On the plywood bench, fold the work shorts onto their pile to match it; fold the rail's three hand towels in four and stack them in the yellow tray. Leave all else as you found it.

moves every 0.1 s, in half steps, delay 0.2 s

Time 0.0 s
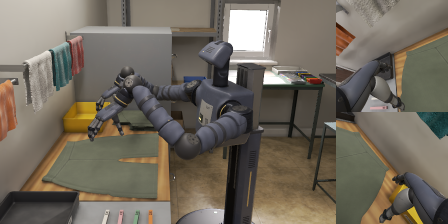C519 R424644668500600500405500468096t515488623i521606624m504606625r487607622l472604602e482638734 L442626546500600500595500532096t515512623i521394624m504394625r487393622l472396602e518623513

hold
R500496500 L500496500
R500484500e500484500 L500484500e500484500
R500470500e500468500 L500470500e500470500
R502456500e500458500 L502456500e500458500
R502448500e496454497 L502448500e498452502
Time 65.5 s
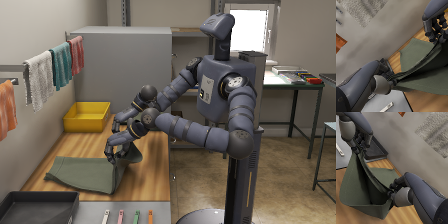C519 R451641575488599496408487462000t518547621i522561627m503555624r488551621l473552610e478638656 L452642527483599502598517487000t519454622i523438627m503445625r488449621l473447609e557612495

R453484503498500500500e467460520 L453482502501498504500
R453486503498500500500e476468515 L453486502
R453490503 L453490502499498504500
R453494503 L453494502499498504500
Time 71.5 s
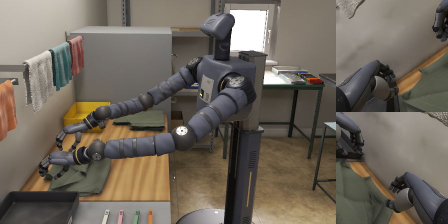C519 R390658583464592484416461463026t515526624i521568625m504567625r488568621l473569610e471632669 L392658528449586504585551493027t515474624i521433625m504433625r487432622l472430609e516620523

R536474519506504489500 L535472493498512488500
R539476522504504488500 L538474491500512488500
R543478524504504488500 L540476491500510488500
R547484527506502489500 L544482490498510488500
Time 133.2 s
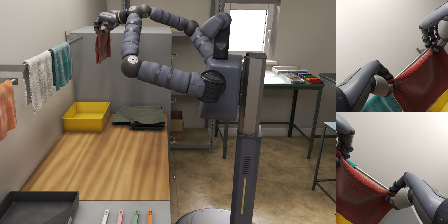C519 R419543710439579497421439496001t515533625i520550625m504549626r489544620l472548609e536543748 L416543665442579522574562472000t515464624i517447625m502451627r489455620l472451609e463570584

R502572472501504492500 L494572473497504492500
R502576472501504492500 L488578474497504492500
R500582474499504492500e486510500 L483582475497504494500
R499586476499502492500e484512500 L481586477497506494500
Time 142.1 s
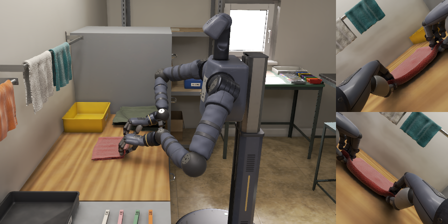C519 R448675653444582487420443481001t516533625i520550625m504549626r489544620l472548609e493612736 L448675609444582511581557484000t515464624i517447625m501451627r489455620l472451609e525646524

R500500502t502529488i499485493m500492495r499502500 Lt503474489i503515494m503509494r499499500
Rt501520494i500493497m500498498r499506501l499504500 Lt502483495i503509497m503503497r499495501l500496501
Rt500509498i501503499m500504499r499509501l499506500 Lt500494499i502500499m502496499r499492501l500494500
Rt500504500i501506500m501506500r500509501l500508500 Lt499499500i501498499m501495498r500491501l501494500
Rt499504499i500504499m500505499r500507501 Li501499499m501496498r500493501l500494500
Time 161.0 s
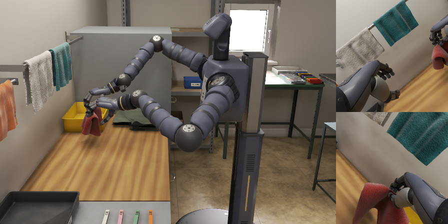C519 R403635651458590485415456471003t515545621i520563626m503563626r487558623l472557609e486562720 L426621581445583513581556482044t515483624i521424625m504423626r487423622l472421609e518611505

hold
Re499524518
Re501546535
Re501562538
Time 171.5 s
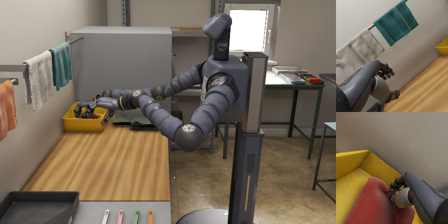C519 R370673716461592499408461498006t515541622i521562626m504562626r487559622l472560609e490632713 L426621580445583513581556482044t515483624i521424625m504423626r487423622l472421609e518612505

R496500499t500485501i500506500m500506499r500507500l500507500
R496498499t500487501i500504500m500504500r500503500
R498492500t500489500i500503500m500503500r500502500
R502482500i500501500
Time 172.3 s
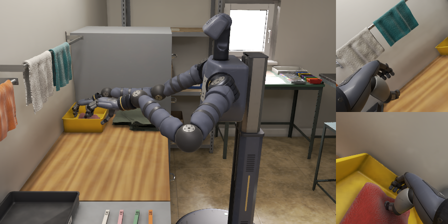C519 R370667715462593499407462498035t515518624i521568625m504568625r487569621l473571609e490631715 L426622581445583513581556482044t515483624i521424625m504423626r487423622l472421609e518612505

R523454481499500494500
R523458477499498492500
R527460469499500492500
R532462462501500492500
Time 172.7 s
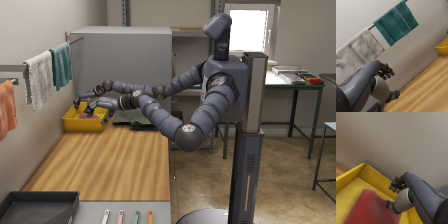C519 R374656712466594500406466499029t515524624i521568625m504568625r487569621l473571609e492632717 L426621580445583513581556482044t515483624i521424625m504423626r487423622l472421609e518612505

R532470462501500492500
R525478469
R517486480499500496500
R507494491
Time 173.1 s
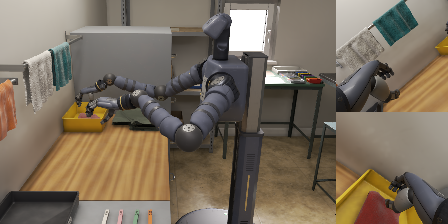C519 R381649705471596500404471499028t515525624i521568625m504568625r487569621l473571609e493634718 L426621580445583513581556482044t515483624i521424625m504423626r487423622l472421609e518611505

hold
hold
R500500498
R501500494500498500500 L505500497 B501500499
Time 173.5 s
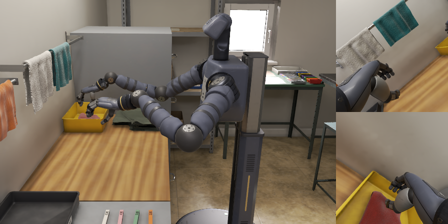C519 R382648703472596500404472499028t515525624i521568625m504568625r487569621l473571609e493634718 L426621580445583513581556482044t515483624i521424625m504423626r487423622l472421609e518612505

R505500493 L511500493 B504500496
R511500491 L517500492 B507500492
R514502490500498500500 L519500493500498500500 B509500489
R514502486 L524500489500496500500 B511500487
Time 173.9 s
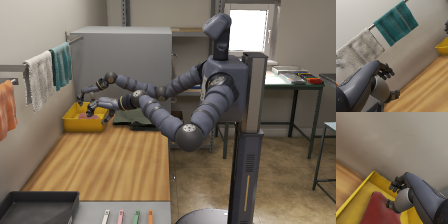C519 R383647703472596500404472499028t515525624i521568625m504568625r487569621l473571609e493635719 L426621581445583513580556481044t515483624i521424625m504423626r487423622l472421609e518611504

R517498478500496500500 L532500484500496500500 B513500485
R518498470500496500500 L538500477500496500500 B514500483
R517502466500494500500 L538502473500496500500 B515500483
R514502462500494500500 L539500469500494500500 B515500483
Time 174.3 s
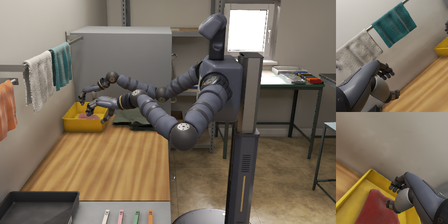C519 R384648707472596500404472501028t515525624i521568625m504568625r487569621l473571609e494637722 L425621584445583514580556480044t515483624i521424625m504423626r487423622l472421609e513609503

R512500459500494500500 L539500469500494498500 B515500483
R512500459500494500500 L537500469500494498500 B514500484
R510500459500494500500 L534500471500494500500 B512500486
R505500462500494500500 L530498472500494500500 B510500488
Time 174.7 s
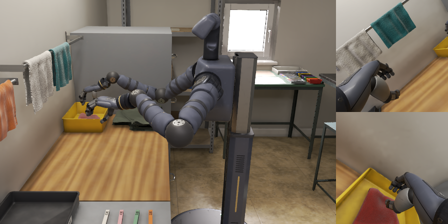C519 R384648708472596501404472501028t515525624i521568625m504568625r487569621l473571609e493639724 L425622584446583515580556479044t515483624i521424625m504423626r487423622l472421609e510606502

R503498466500494500500 L526498473500494500500 B508500491
R500498472 L519500478 B505500494
R495498477500496500500 L512502484500496500500
R495498481 L508500487
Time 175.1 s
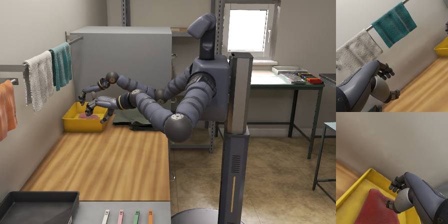C519 R383648706472596501404472500028t515525624i521568625m504568625r487569621l473571609e491640724 L425622583445583514580556480044t515483624i521424625m504423626r487423622l472421609e510599499

R496498485500498500500 L506498489500498500500
R497500490 L503500492
hold
L500500500
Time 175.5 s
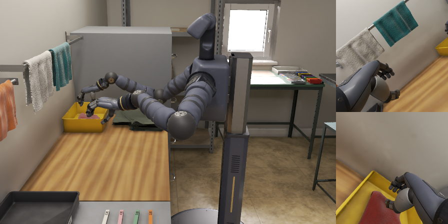C519 R382648703472596500404472499028t515525624i521568625m504568625r487569621l473571609e490640723 L426621581445583513580556482044t515483624i521424625m504423626r487423622l472421609e512598499

R500500502
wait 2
R500500500
R501500494 B501500499
R505500493 L499500504 B504500496
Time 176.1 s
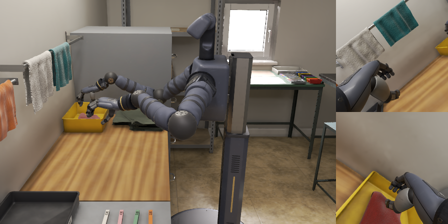C519 R382648702472596500404472499028t515525624i521568625m504568625r487569621l473571609e490640722 L426621580445583513581556482044t515483624i521424625m504423626r487423622l472421609e512597498

R512500490500498500500 L497500508500502500500 B507500492
R514502490 L492500513500504500500 B509500488
R516502484500498500500 L492500517 B512500485
R517500476500496500500 L496500516500502500500 B514500483
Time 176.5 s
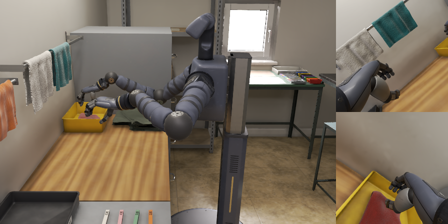C519 R383648704472596501404472500028t515525624i521568625m504568625r487569621l473571609e490641724 L422621584446583515580556479044t515483624i521424625m504423626r487423622l472421609e506598500

R516500470500494500500 L497500510500502500500 B514500482
R515502464500494500500 L497500506 B514500483
R514500460500494500500 B514500483
R510498459500494498500 B513500485
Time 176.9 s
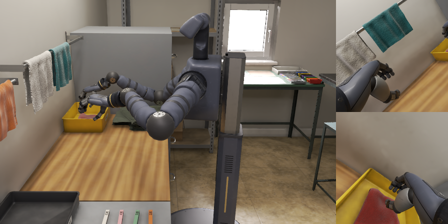C519 R384648707472596501404472501028t515525624i521568625m504568625r487569621l473571609e491643727 L413622595447583518578556474044t515483624i521424625m504423626r487423622l472421609e491600505

R507500465500494498500 L501500496 B511500486
R504500468500494500500 L501500492 B509500490
R502500470 L505498491500498500500 B507500493
R498498473500496500500 L506498487
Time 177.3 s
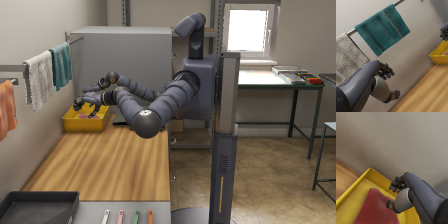C519 R384648707472596501404472501028t515525624i521568625m504568625r487569621l473571609e489644728 L407622601448583521577556471044t515483624i521424625m504423626r487423622l472421609e482600508

R495498481500496500500 L504500484500496500500
R494498485 L504500486
R495498489 L505498493
L503500496
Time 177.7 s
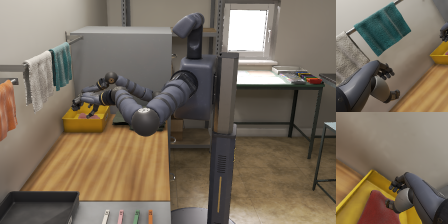C519 R383648704472596501404472499028t515525624i521568625m504568625r487569621l473571609e488644727 L407622599447583520578556472044t515483624i521424625m504423626r487423622l472421609e482598508

R498500500500498500500
hold
hold
R502500500500494500500t500499500i500501500
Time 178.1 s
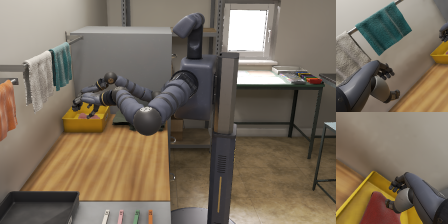C519 R382648702472596500404472498028t515525624i521568625m504568625r487569621l473571609e487644726 L407622598447583520578556472044t515483624i521424625m504423626r487423622l472421609e484597507

R504500501502486498500m500501500r500501500l500501500
R508500503503476496500
R510500503503468496500i500501500m500502500r500501500l500502500
R510500503505466497500l500501500
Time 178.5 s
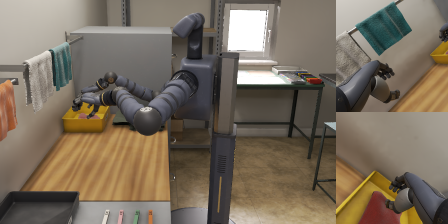C519 R383648702474596499404474489030t515524624i521569625m504569625r487570621l473572609e487643728 L407622598447583520578556472044t515483624i521424625m504423626r487423622l472421609e484597507

R510502501505466497500t500499500i500502500r500501500l500501500
R510502501503466494500i500501500l500501500
R510502503503466494500t500498500i500501500m500501500r500502500
R510502503505466497500i500501500l500501500
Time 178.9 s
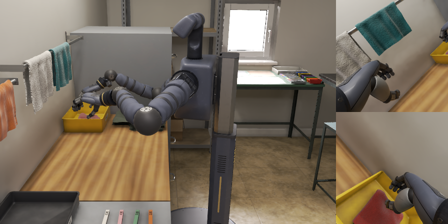C519 R385648703477597496409477464032t515524624i521571625m504570625r487571621l473573609e487639733 L407622598447583520578556472044t515483624i521424625m504423626r487423622l472421609e484597507

R510504503505466497500t500498500m500502500l500502500
R510504501503466494500i500501500r500501500
R510504501503466494500t500498500i500502500r500501500
R510504503505468497500m500501500
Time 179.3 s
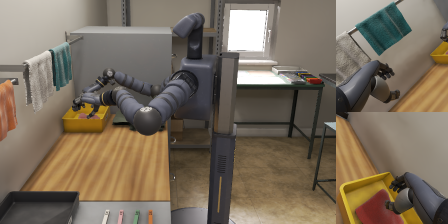C519 R387649703482598493421481442035t515522624i521572625m504572625r487572621l473575609e486636735 L407621598447583520578556472044t515483624i521424625m504423626r487423622l472421609e484597507

R510504503505468497500r500501500l500501500
R510504503505466497500
R510504501505466497500
R510504501504466499500
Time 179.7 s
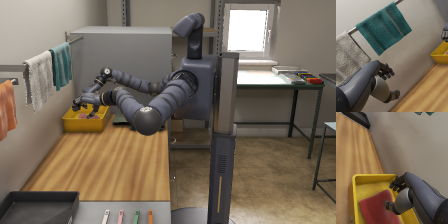C519 R390650704486599493437486424038t514520624i521573625m504573625r487574621l473576609e483632735 L407621598447583520578556472044t515483624i521424625m504423626r487423622l472421609e484597507

R512506502504466501500
R512508502504466501500
R512508502504466501500
R512508504504466501500
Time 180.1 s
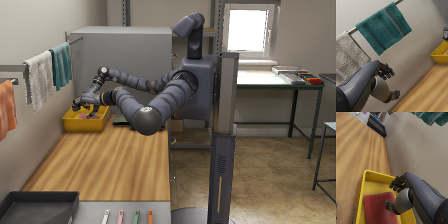C519 R392651704488599492458488410038t514520624i521573625m504573625r487574621l473576609e480628734 L407622598447583520578556472044t515483624i521424625m504423626r487423622l472421609e484597507

R514510504504466501500
R512512502506466503500
R510514501506466503500
R508514503504468501500
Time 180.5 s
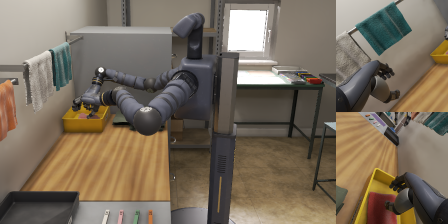C519 R395654705489599493483491402038t514520624i521573625m504573625r487574621l473576609e477625733 L407622598447583520578556472044t515483624i521424625m504423626r487423622l472421609e484597507

R508516503504468501500
R506524503504474501500
R506534503504482501500
R504550503
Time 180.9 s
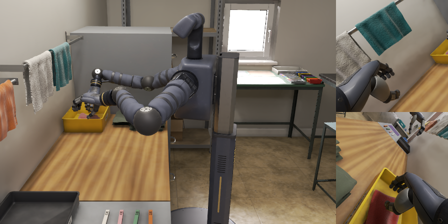C519 R396658705490599493505494400038t514520624i521573625m504573625r487574621l473576609e473621730 L407622598447583520578556472044t515483624i521424625m504423626r487423622l472421609e484597507

R502564502
R502562502500500500500
R502546502
R500524500500500500500
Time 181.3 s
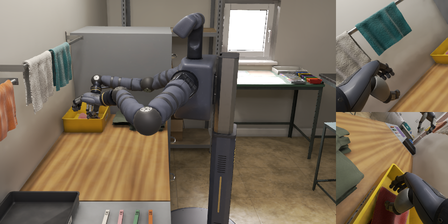C519 R397669706490599494509495401038t514520624i521573625m504573625r487574621l473576609e473624727 L407622598447583520578556472044t515483624i521424625m504423626r487423622l472421609e484597507

hold
R500500500
hold
hold
hold
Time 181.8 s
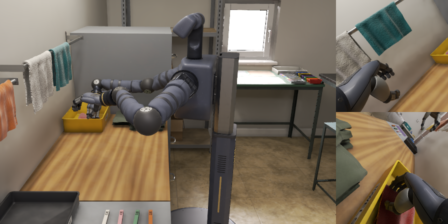C519 R397673706490599494509495401038t514520624i521573625m504573625r487574621l473576609e473624726 L407622598447583520578556472044t515483624i521424625m504423626r487423622l472421609e484597507

hold
R502498500
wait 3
R502506500
R504514501
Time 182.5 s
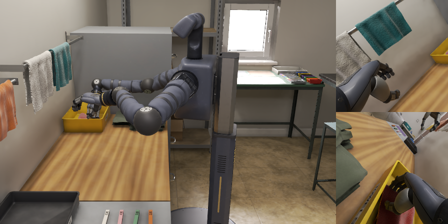C519 R397672706490599494509495401038t514520624i521573625m504573625r487574621l473576609e473625727 L407622598447583520578556472044t515483624i521424625m504423626r487423622l472421609e484597507

R506518501
R506516501
hold
hold
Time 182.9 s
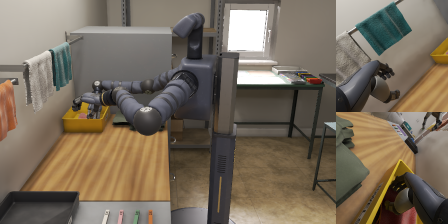C519 R398675706490599494509495401038t514521624i521573625m504573625r487574621l473576609e474626727 L407621598447583520578556472044t515483624i521424625m504423626r487423622l472421609e484597507

Rt502500500
Rt502500501
Rt503500501
R500506500
Rm500501501
hold
Rt503499501i500500501
Rt503499500
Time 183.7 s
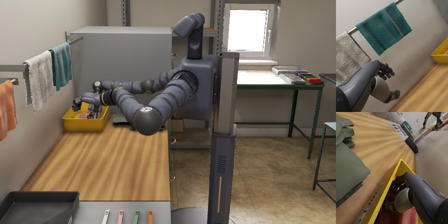C519 R398675706489599494509495401037t515521625i521573626m504573626r487574621l473576609e474626727 L407621598447583520578556472044t515483624i521424625m504423626r487423622l472421609e484597507

hold
R502506500500500498500
Rt502501500i500497500m500499500r500496500l500497500
Rt501507499i500494499m500498499r500492500l500492500
Rt501513498i500492498m500496499
R500508500t501514497i500492498m500496499
R500506500t501512497i500493498m500496499r500497500l500497500
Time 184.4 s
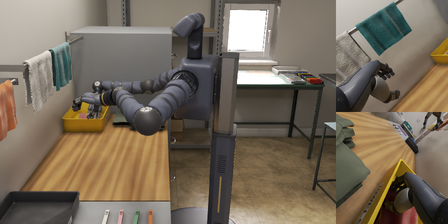C519 R398676706490599494509495401028t515526624i521568625m504571625r487567622l473569609e474626727 L407622598447583520578556472044t515483624i521424625m504423626r487423622l472421609e484597507

Rt502513496i500492498m500495499r500497500l500497500
Rt501508498i500495499
R500506500t500501500i500499500m500499500r500498500l500498500
Rt500497502i500500501m500500501r500497500l500497500
